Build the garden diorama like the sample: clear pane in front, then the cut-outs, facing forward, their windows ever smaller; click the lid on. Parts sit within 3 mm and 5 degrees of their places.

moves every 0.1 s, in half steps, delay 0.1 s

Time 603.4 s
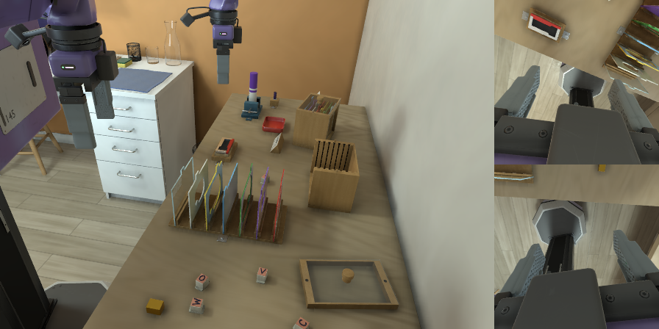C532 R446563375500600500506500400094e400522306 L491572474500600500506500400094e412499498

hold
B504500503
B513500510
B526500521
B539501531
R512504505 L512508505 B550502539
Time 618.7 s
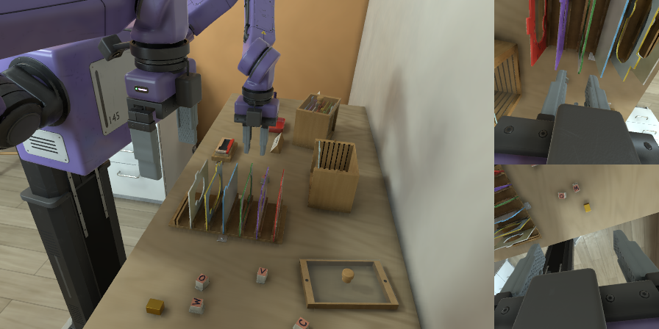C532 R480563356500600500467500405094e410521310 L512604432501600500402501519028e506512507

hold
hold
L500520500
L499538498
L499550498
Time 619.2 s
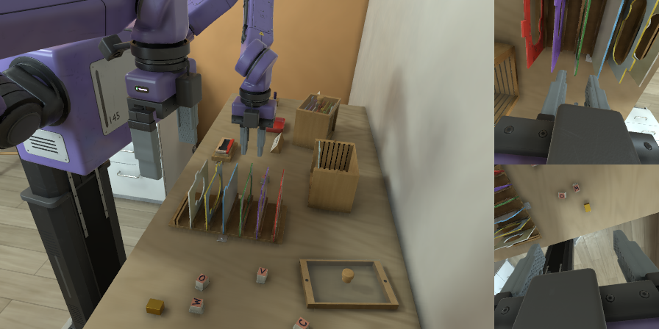C532 R479563356500600500467500405094e410521310 L511606432500600500402500519028e507513506

L502550499
L500542500
L500532500
L498518501
L500508500
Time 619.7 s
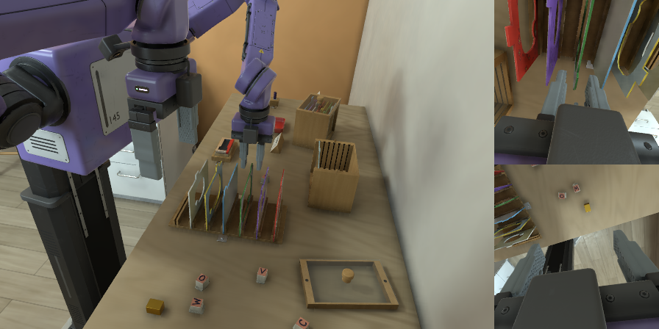C532 R480563356500600500467500405094e410521310 L511615431500600500402500519028e509516503

hold
L500500500500498500472
L500500500
hold
hold
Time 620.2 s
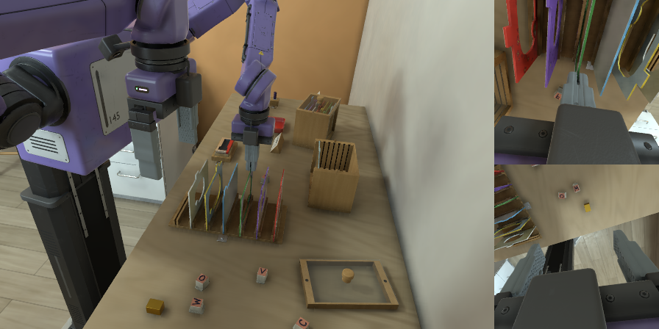C532 R480563356500600500467500405094e410521310 L511615431500600500402500518002e510516503

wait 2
L500484500e498502510
L500464500
L500434500
L500410500
L500388500
L501376502e461464535
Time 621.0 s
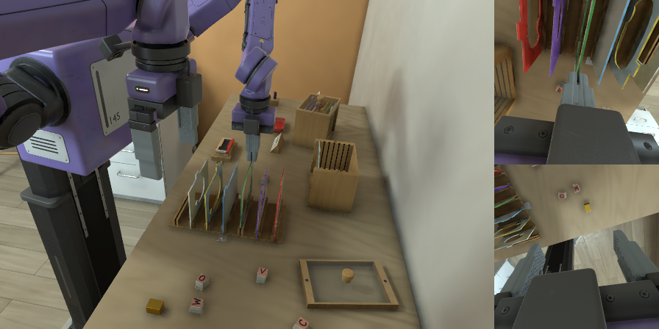C532 R480563356500600500467500405094e410522310 L511601431501600500402501518002e505511507

L513380509
L530396521
L560420540
L584442557
L603466568
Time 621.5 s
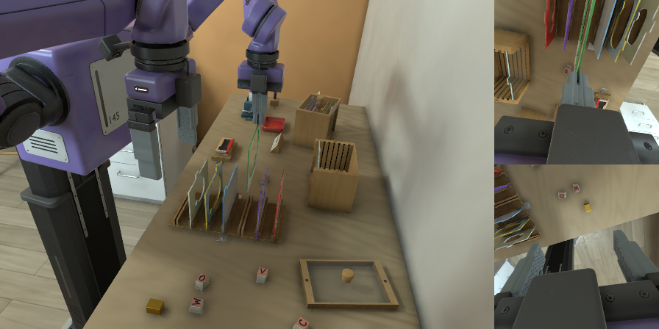C532 R479563356500600500467500405094e410521310 L519580437500600500402500518002e499508516

L610484573e506536544
L613494576
L614500577502502499500
L616502577
L614504577
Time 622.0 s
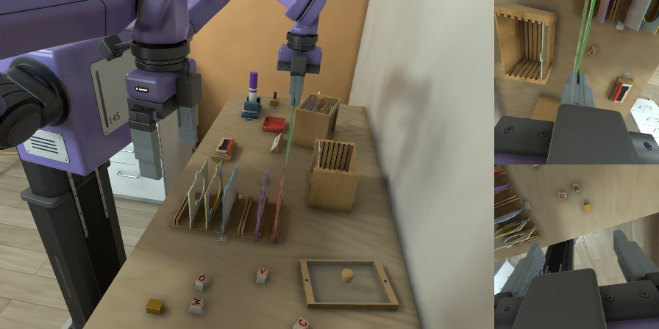C532 R480563356500600500467500405094e410522310 L541578451500600500402500519002e501515524

L610510573
L600516567e520532504
L577524551e521530501
L550528533
L526520516
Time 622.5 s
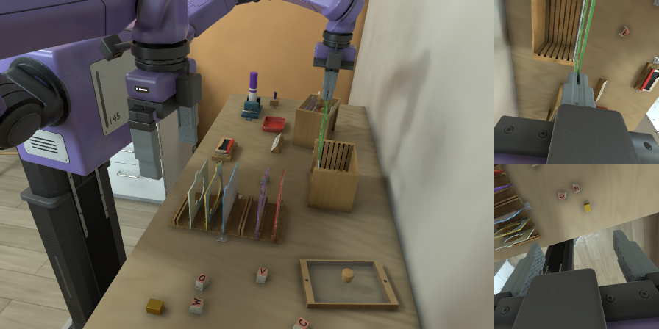C532 R480563356500600500467500405094e410521310 L561581464499600500402499519002e504521525

hold
L502502499
hold
hold
hold
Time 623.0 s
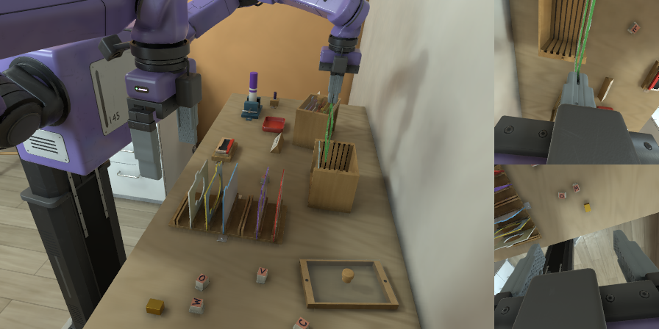C532 R480563356500600500467500405094e410521310 L563583465500600500402500519002e505522525

L500514500
L500526500
L500534500
L501532502
L501534502
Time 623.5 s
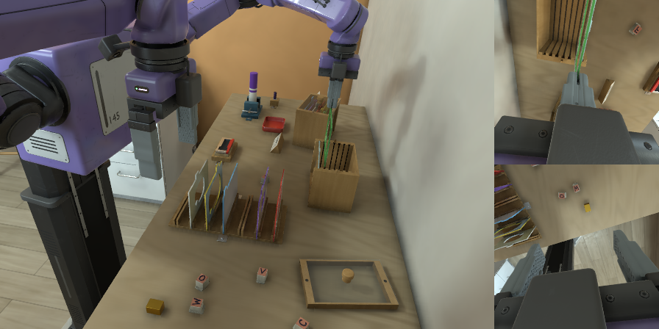C532 R480563356500600500467500405094e410521310 L564587465500600500402500519002e505523525

L500538500
L498556501
L498572501
L500586500e515536504
L500588500
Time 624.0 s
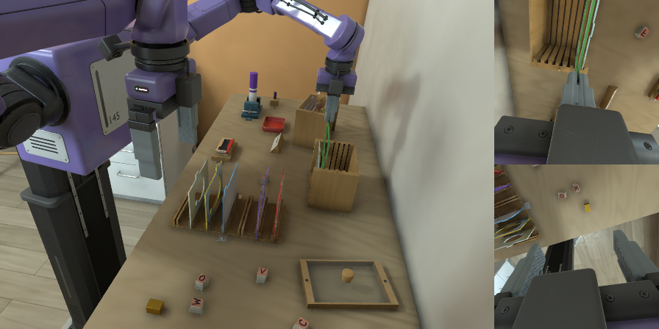C532 R480563356500600500467500405094e410521310 L564600465500600501402500519002e507527525

L500582500
L500570500
L500552500
L500534500
L500518500
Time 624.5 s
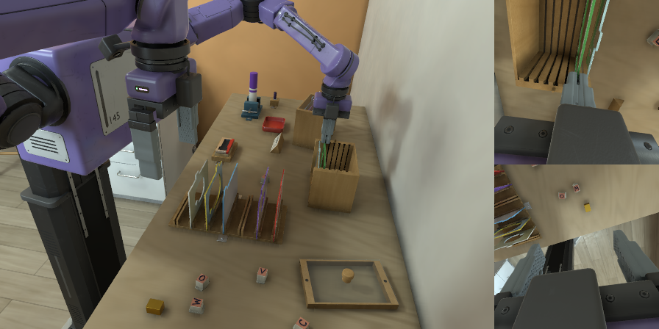C532 R480563356500600500467500405094e410521310 L564614465500600501402500519002e510532524

hold
hold
hold
L500502500500500500526
hold
hold
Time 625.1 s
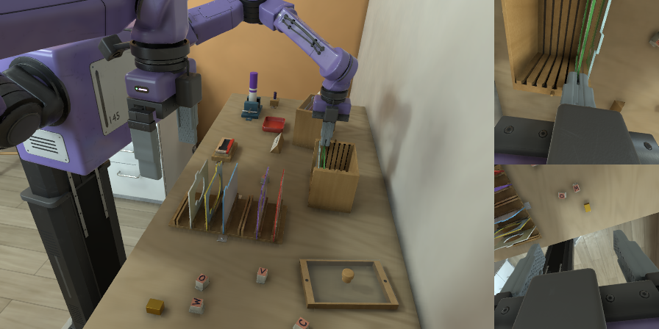C532 R480563356500600500467500405094e410521310 L564615465500600501402500519022e510533524

hold
L498490501
L498474501
L491460495
L476454487
